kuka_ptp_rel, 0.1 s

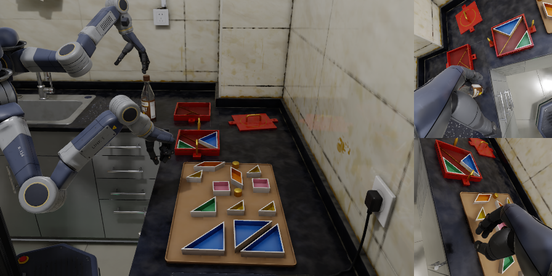R joints 59 48 -53 100 51 -87 -8, 513 -279 133, 0 0 -100, 92 38 0, 10, tips 15 34 124, 23 59 126, 7 59 125, -10 40 66, -21 39 59. L joints -39 98 61 78 -82 -108 -37, 514 180 322, -37 0 -93, -93 0 37, 96, tips 15 12 123, 21 -106 124, 4 -106 125, -13 -107 122, -28 -104 102. Torso joints 554. Base. Camera 319 -1216 684, 32 84 -45, 94 -35 0

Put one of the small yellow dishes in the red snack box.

R: PTP_REL {A1 -0.16, A2 0.08, A3 -0.01, A4 -0.34, A5 -0.01, A6 0.14, A7 -0.06}
R: GRIP(9.9)
L: PTP_REL {A1 0.15, A2 -0.03, A3 0.14, A4 -0.37, A5 0.09, A6 0.12, A7 0.22}
SET_base({forward 2.8, left -0.5, turn_left 0.06})
